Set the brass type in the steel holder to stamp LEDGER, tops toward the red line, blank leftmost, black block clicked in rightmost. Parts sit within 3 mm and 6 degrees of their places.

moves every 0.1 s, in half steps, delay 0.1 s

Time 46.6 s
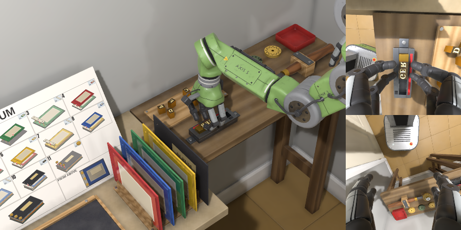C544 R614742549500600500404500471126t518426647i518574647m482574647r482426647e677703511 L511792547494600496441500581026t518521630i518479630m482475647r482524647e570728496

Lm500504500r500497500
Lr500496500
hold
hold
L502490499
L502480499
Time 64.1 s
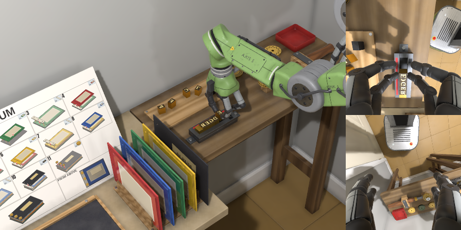C544 R614742549500600500404500471126t518426647i518574647m482574647r482426647e677703511 L525790557506600504558500419026t518521630i518479630m482484647r482516647e571717497

L500510497
L500508497501500502500
L499508496m500502500r500497499
Lm500503500r500496499
Lm500505499r500494498
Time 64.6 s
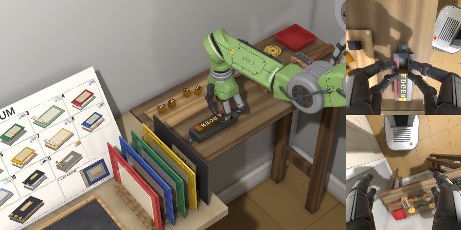C544 R614742549500600500404500471126t518426647i518574647m482574647r482426647e677703511 L525792557506600504558500419026t518521630i518479630m482483648r482517647e571718497

Lm500508498r500492497
Lm500510496r500491496
Lm500512495r500489496
Lm500495500r500505500
Lm500492501r500508501
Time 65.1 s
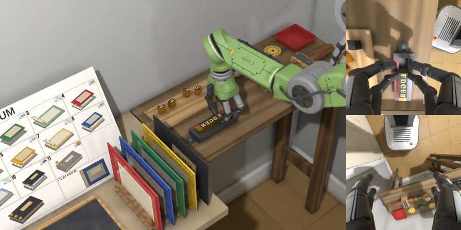C544 R614742549500600500404500471126t518426647i518574647m482574647r482426647e677703511 L525792557506600504558500419026t518521630i518479630m482483647r482517647e571718497

Lm500489501r500510500
Lm500494500r500505500
Lm500500499r500499499
Lm500504499r500497500
hold
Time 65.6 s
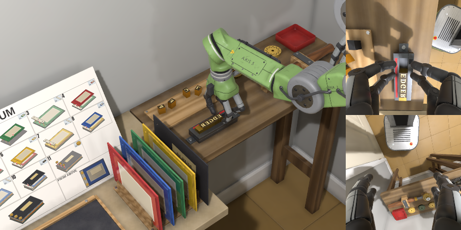C544 R614742549500600500404500471126t518426647i518574647m482574647r482426647e677703511 L525792557506600504558500419026t518521630i518479630m482476647r482523647e571718497

hold
Lr500499500
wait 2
L500490497
L500480500
L499472506500506500500
L496468515500516500500
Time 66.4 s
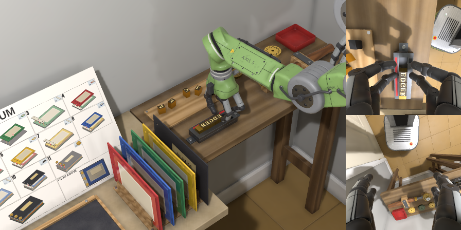C544 R614742549500600500404500471126t518426647i518574647m482574647r482426647e677703511 L525790557506600504558500418026t518521630i518479630m482478647r482521647e571717497

L489476533500536500500
L481486551500556500500
L473494565500572500500
L468496571500580500500
L467498574500582500500
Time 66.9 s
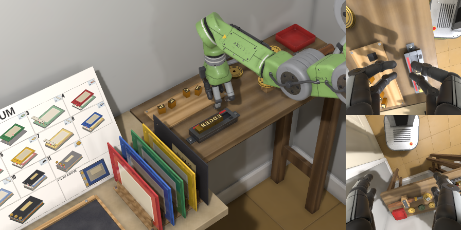C544 R614742549500600500404500471126t518426647i518574647m482574647r482426647e677703511 L520786569507600501517500401026t518521630i518479630m482478647r482521647e562713511

L468498571501580502500
L471500561501570502500
L477502549503556500500
L487506529503534500500
L494508512501516502500
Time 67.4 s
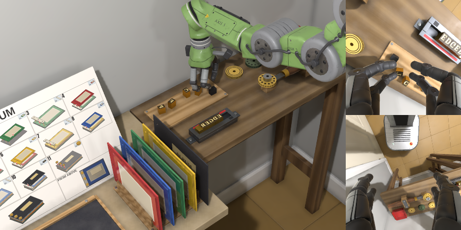C544 R614742549500600500404500471126t518426647i518574647m482574647r482426647e677703510 L512787585508600496457500410026t518521630i518479630m482478647r482521647e552704527

L498506501501506502500
hold
L503498498
hold
hold
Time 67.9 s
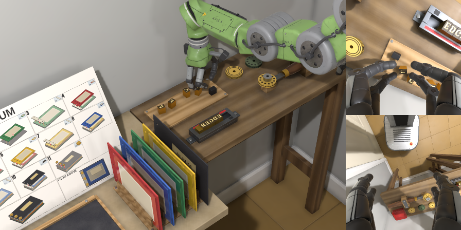C544 R614742549500600500404500471126t518426647i518574647m482574647r482426647e677703510 L511788586507600497453500412026t518521630i518479630m482478647r482521647e551704528

L502502499
L500508500
L500512500
L502514499
L503514498
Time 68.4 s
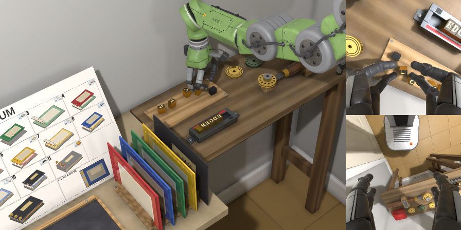C544 R614742549500600500404500471126t518426647i518574647m482574647r482426647e677703510 L511790586507600497453500412026t518521630i518479630m482478647r482521647e550704529

L503514498
L502508499
L503506498
L502502499
hold
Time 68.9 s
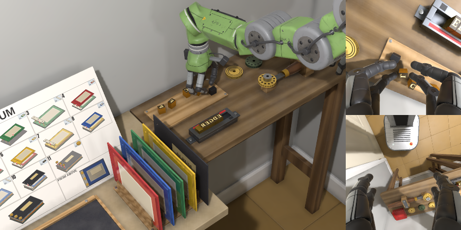C544 R614742549500600500404500471126t518426647i518574647m482574647r482426647e677703510 L511793586507600497453500412026t518521630i518479630m482478647r482521647e550704529

hold
hold
Lm500507500r500493500
hold
hold
Lm500504499r500496499
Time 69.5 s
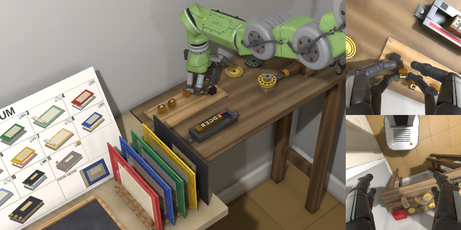C544 R614742549500600500404500471126t518426647i518574647m482574647r482426647e677703510 L511794586507600497453500412026t518521630i518479630m482483647r482517647e550704529

Lm500506498r500494498
Lm500508497r500492497
Lm500510496r500490496
Lm500512496r500488496
Lm500513495r500487495
Lm500514495r500486495
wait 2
L503488498
L503478498
L503470498
L504464495500504500500
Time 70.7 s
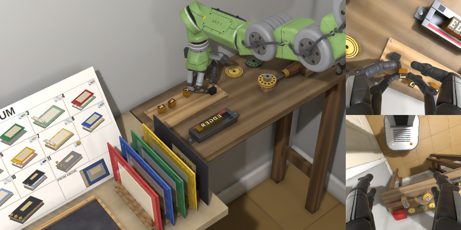C544 R614742549500600500404500471126t518426647i518574647m482574647r482426647e677703510 L511790586507600497453500412026t518521630i518479630m482484647r482516647e551704528

L506466488500516500500
L509474478500532500500
L514486462500556500500
L518494450498578501500e529538459
L521498440498594501500e534544452
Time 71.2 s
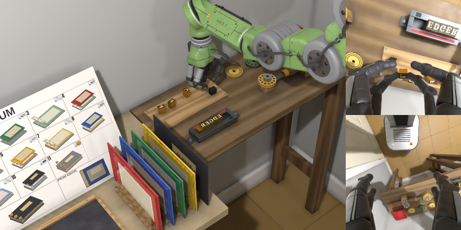C544 R614742549500600500404500471126t518426647i518574647m482574647r482426647e677703510 L513785579504600495424500435026t518521630i518479630m482484647r482516647e556710521

L521500437500604500500e535542450
L519498439499608498500e535538450
L519500441497608500500
L519500444498608501500
L519500449500606500500
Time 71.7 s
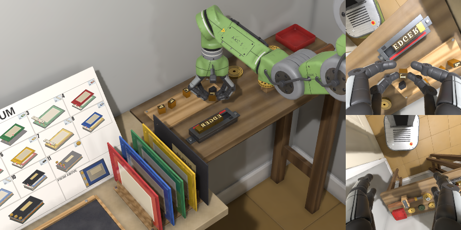C544 R614742549500600500404500471126t518426647i518574647m482574647r482426647e677703511 L518785564498600493403500525026t518521630i518479630m482484647r482516647e566720506

L518500454500598500500
L517500463498586501500
L514504472498564501500
L510510480499544498500
L505512489499522498500
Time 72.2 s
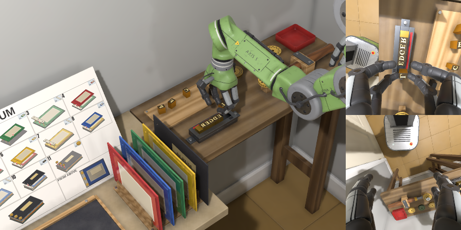C544 R614742549500600500404500471126t518426647i518574647m482574647r482426647e677703511 L521786555494600496440500580026t518521630i518479630m482484647r482516647e573725497

L502510496
hold
L502500499
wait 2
L503502498
L502506496
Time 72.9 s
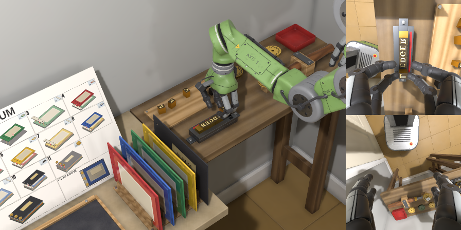C544 R614742549500600500404500471126t518426647i518574647m482574647r482426647e677703511 L521788555494600496442500582026t518521630i518479630m482484647r482516647e573726497

L500510497
L500510497
L502510499
L502510499
L502508499
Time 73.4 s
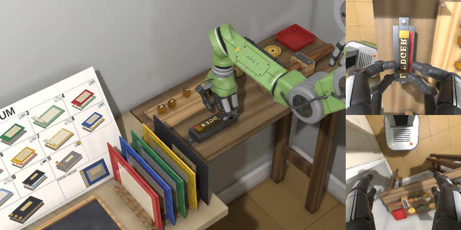C544 R614742549500600500404500471126t518426647i518574647m482574647r482426647e677703511 L521791554494600496442500582026t518521630i518479630m482484647r482516647e573726497

L500508497
L499504496
L499502496
hold
hold
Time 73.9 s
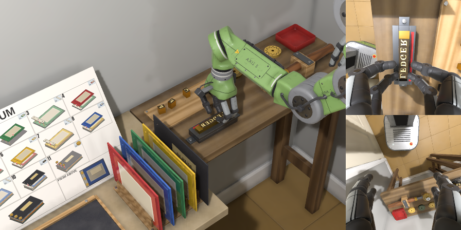C544 R614742549500600500404500471126t518426647i518574647m482574647r482426647e677703511 L521793554494600496442500582026t518521630i518479630m482484647r482516647e573726497

hold
Lm500491500r500509500
Lr500508499
Lm500492499r500508499
Lm500496500r500504500
Lm500501500r500500501
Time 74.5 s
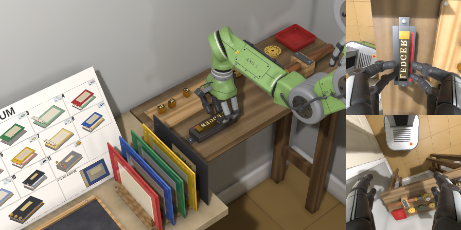C544 R614742549500600500404500471126t518426647i518574647m482574647r482426647e677703511 L521792554494600496442500582026t518521630i518479630m482476646r482524646e573726497

Lm500502500r500498500
Lm500503500r500497500
hold
hold
L502490499
L500480500500498500500
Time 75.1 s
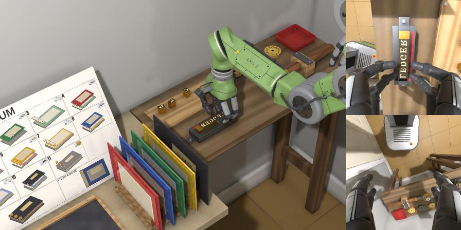C544 R614742549500600500404500471126t518426647i518574647m482574647r482426647e677703511 L521792554494600496442500582026t518521630i518479630m482479646r482521646e573726497

L501470504500490500500
L501470512500476500500
L501476529500450500500
L500486544500422500500
L501494562500400500500
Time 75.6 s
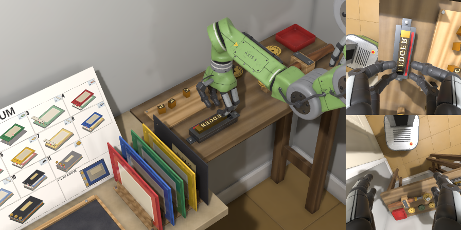C544 R614742549500600500404500471126t518426647i518574647m482574647r482426647e677703511 L521786558496600494423500564026t518521630i518479630m482479646r482521646e570723502

L502498570500388500500
L503496575500384500500
L504496576500388500500
L502500568501402502500
L503504555501420502500
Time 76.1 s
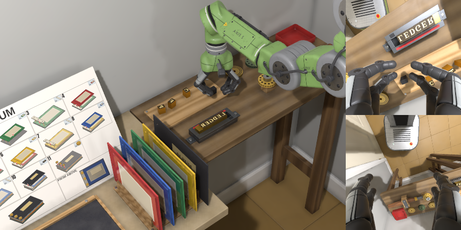C544 R614742549500600500404500471126t518426647i518574647m482574647r482426647e677703510 L521786577502600492404500473026t518521630i518479630m482479646r482521646e561713519

L504508532503450500500
L502508516503476500500
hold
hold
L502498496500500500500
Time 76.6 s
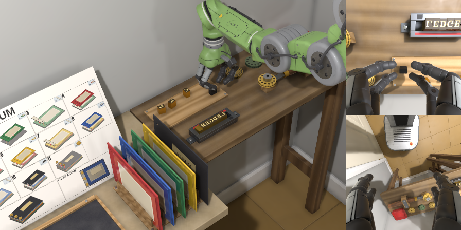C544 R614742549500600500404500471126t518426647i518574647m482574647r482426647e677703510 L521788584504600494417500444026t518521630i518479630m482479646r482521646e559710523

hold
L502498499
hold
L502502499
L502508499
L503514498
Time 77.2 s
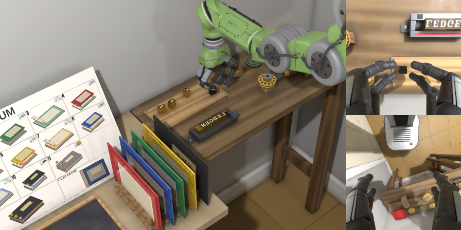C544 R614742549500600500404500471126t518426647i518574647m482574647r482426647e677703510 L521789584504600494417500444026t518521630i518479630m482479646r482521646e559710524

L503518498
L502516499
L502514499
L502510499
hold
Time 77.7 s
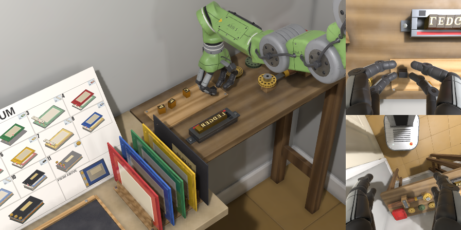C544 R614742549500600500404500471126t518426647i518574647m482574647r482426647e677703510 L521794583504600494417500444026t518521630i518479630m482479646r482521646e558711524

L502500499
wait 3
Lm500507500r500493500
hold
hold
Lm500504500r500496500
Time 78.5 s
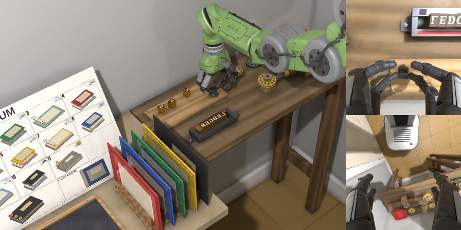C544 R614742549500600500404500471126t518426647i518574647m482574647r482426647e677703510 L521794584504600494417500444026t518521630i518479630m482483647r482517647e558711524

Lm500506499r500494499
Lm500508498r500492499
Lm500510497r500490498
Lm500512496r500489497
Lm500513495r500487495
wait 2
L502490499
L502480499
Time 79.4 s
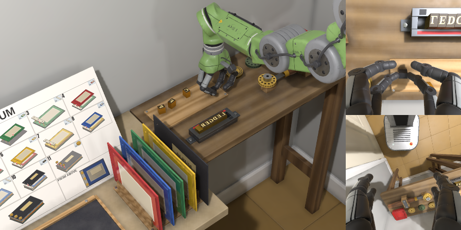C544 R614742549500600500404500471126t518426647i518574647m482574647r482426647e677703510 L521794583504600494417500444026t518521630i518479630m482484647r482516648e558711524

L502468499
L502464493500506500500
L504466482500524500500
L507474465500546500500
L508486450500574500500
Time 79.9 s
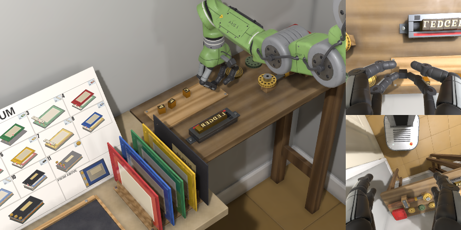C544 R614742549500600500404500471126t518426647i518574647m482574647r482426647e677703510 L521786581503600494412500453026t518521630i518479630m482484647r482516648e561712520

L508494437500596500500
L509500431498608501500
L509500431498610501500
L510500436497608500500
L510502443497602500500
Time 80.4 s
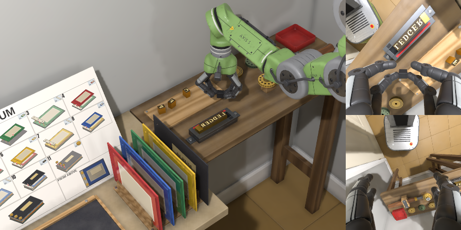C544 R614742549500600500404500471126t518426647i518574647m482574647r482426647e677703511 L523785565497600494408500538026t518521630i518479630m482484647r482516648e569721504

L510506456498582501500
L508510470500558500500
L505512484500532500500
L502512493
L502506499500502500500
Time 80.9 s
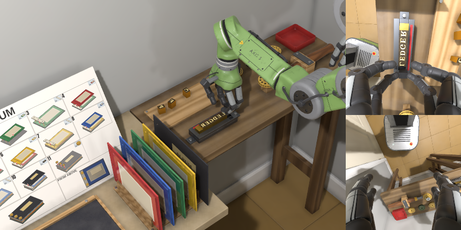C544 R614742549500600500404500471126t518426647i518574647m482574647r482426647e677703511 L525787557494600496441500581026t518521630i518479630m482484647r482516648e574724497

hold
hold
hold
L500502497500502500500
L499504496
L498506494500502500500
